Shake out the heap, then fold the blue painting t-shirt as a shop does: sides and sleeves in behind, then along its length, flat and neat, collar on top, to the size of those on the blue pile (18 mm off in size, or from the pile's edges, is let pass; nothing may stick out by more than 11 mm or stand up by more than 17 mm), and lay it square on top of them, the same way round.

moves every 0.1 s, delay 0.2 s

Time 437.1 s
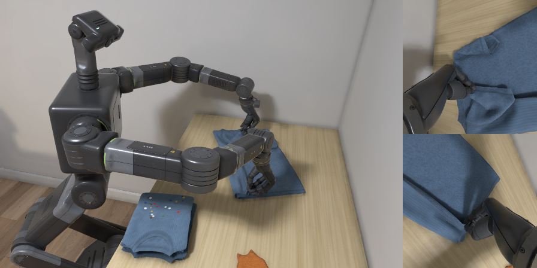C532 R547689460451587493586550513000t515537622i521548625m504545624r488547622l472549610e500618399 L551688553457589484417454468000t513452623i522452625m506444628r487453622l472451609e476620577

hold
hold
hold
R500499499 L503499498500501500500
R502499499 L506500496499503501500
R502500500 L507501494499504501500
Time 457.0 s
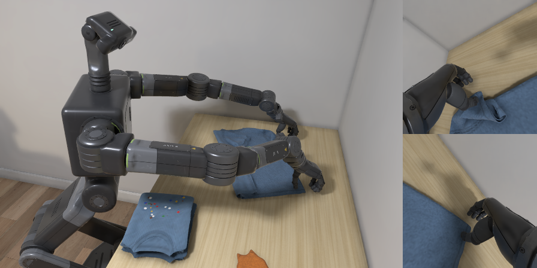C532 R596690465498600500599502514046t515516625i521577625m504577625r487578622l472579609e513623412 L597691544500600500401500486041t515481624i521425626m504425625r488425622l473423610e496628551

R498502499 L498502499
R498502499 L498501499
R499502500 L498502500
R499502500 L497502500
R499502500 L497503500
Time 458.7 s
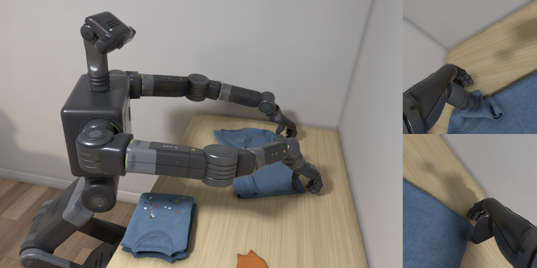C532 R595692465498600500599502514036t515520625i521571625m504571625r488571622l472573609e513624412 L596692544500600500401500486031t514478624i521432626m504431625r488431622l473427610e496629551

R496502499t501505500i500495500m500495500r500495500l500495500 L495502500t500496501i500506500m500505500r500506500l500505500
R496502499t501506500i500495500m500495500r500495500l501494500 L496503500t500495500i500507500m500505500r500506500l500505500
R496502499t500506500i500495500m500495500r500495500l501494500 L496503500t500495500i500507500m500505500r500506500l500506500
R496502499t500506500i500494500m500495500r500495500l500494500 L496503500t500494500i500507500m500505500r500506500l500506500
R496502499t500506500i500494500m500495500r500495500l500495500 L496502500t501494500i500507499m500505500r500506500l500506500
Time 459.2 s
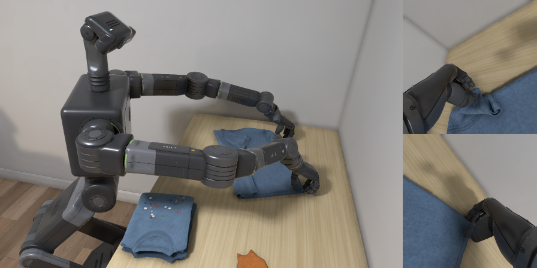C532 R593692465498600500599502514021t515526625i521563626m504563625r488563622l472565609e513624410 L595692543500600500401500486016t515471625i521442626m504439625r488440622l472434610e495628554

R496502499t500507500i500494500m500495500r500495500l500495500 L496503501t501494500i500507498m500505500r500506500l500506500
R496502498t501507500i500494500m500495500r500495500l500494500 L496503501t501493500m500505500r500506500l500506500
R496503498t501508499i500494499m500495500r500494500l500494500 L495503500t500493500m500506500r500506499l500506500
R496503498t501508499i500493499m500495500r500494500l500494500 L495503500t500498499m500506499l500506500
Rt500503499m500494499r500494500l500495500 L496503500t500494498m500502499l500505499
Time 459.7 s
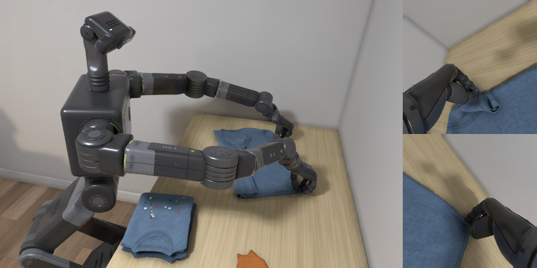C532 R592692465498600500599502514006t514534625i521554626m504555625r487555622l472556609e512623408 L593692543500600500401500486001t515465625i521451625m504447626r488449622l472444610e494628557

R498502499m500494499 Lt502480493i499509496m500505497
Rt501514496i499493498m501496498 Lt504468485i498516492m501508495
Rt503529489i498486494m501493496 L498502501t505463480i497519490m501511494
Rt505541480i498479490m501490494r500499500
Rt506541478i499478489
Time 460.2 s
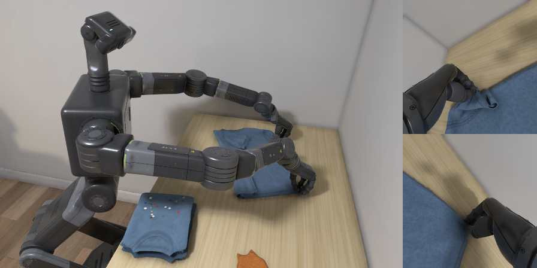C532 R591692465498600500599502514000t515535625i521551626m504550626r487548622l472549610e512623407 L592692543500600500401500486000t514458624i521453625m504449626r488453621l472451609e493628559

Lt508472484
Rm502488494 Lt508472483
hold
Rt505539479
hold
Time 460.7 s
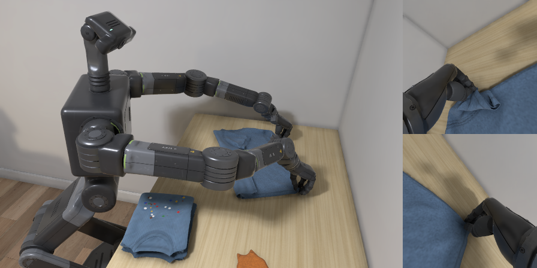C532 R591692465498600500599502514000t515538625i520552626m505551626r487547622l472549610e512623407 L592693543500600500401500486000t512451621i521454624m503451625r488453621l472451609e493628559

hold
R498501500 L499498502500499499500
R498499500500500499500 L500494503500499498500
R497497499 L501488505500498497500
R497495499500499498500 L501482506500497496500
R496494498500499497500 L500478509501496495500
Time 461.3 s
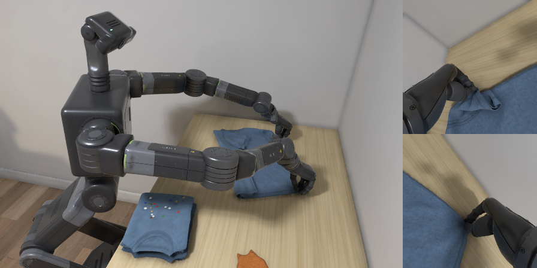C532 R591692465499600500599501514000t516538625i521552626m508551626r487547622l472549610e512623407 L592692544501600500401501485000t513451621i521454624m503450625r488453621l472451609e493627560

R496493499501500496500 L499477510501497495500
R496493499501500497500 L498476511501497495500
R496494499501500497500 L496477510501497495500t505486494i498509496m501505497r500498500
R495494498500500497500 L494479508501498495500i498507496r500496500l500496500
R494494499500500497500 L491479505501499496500t505487494i499508496
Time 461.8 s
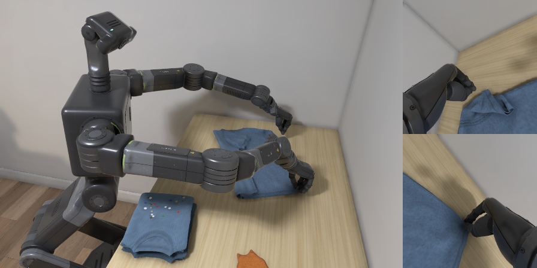C532 R590689464504600501599496515000t516538625i521552626m508551626r487547622l472549610e512621402 L593681549510600502403510479000t512451621i521454624m503450625r488453621l472451609e490621568

R495493498500500497500 L488480504501500497500t506486494e490487516
R495494498501500497500 L486480503500501498500t505487493i500508497m501506497
R494495498501500497500 L484483503500502499500t503493496i500504498m501504498
R494496499501500497500 L483485501500502499500t502501499i501500500m500501499
R495496499500500498500 L485488500t501505501i501497501m500500501
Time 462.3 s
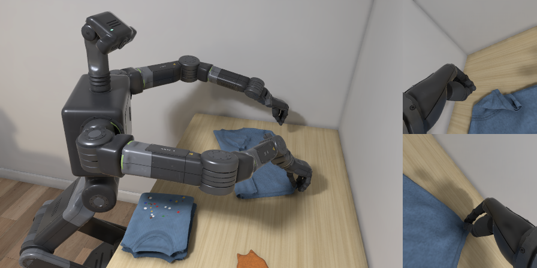C532 R588687464509600501599491515000t516538625i521552626m508551626r487547622l472549610e511620399 L589672552516599503404516478000t512451621i522453624m503449625r488449621l472447609e485616575

R496497499500500499500 L489491500500501499500
L494495499t500504501
R499499499 L497498500
hold
hold
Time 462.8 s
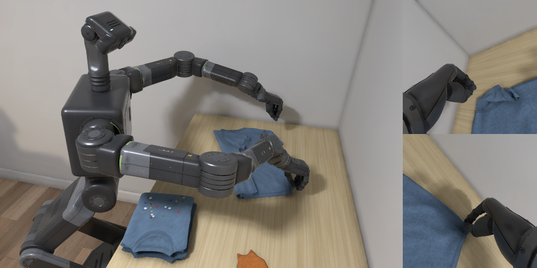C532 R586686463512599502598488515000t516538625i521552626m508551626r487547622l472549610e510619397 L583667552517598503404518480000t512454621i523451625m503449626r488449621l472447609e481614581

hold
Lt500503500i501498501
hold
L500499499
R500499500
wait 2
Li499501500
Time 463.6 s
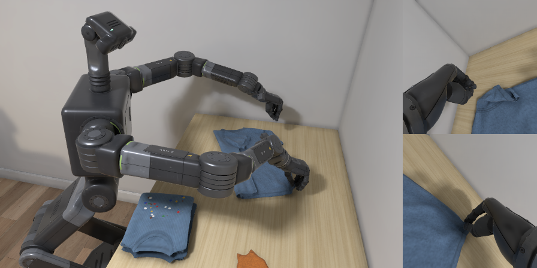C532 R586686463512599502598488515000t516538625i521552626m508551626r487547622l472549610e510619397 L584667552517598503403517480000t513456621i524449626m503449626r488449621l472447609e481614581

Lt499500501m500500499
R499499499
Lm500501499
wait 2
Li499502499
hold
Lm501501499
hold
L501501498t499505501i501498501m500497500r500495501l500496501
L504503495t499516502i501487502m499487502r500488501l499486502
L508507492501501499500t499525502i502476502m500480501r500477501l499482501
L510509491501501498500t500521501i499481500m501480500r500482500l501482499
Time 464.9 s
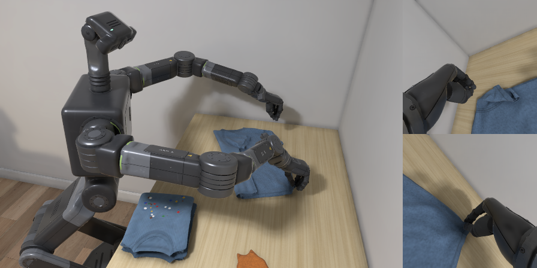C532 R587686463512599502598488515000t516538625i521552626m508551626r487547622l472549610e510619397 L584667552517598503403517480000t512456622i523449626m503448626r488448621l472446609e481614581

L512512489501502497500t501512500i499486498m501488498r500489499
L513514489500502497500t502505500i498494498r500496499l501494499
L513516489500502497500
L512517490501502497500t501500500i499500499
L511518490501502497500t501500500e509510484
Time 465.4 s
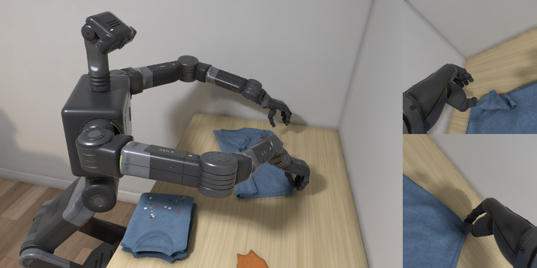C532 R587686463512599502598488515000t516538625i521552626m508551626r487547622l472549610e510619397 L591674547520598503404521483042t513482624i522425626m503425625r487425621l472423609e486619574

L510519491501501497500
L508518493
L505518495500500498500t501499501i499500500
L503514497
L500511500
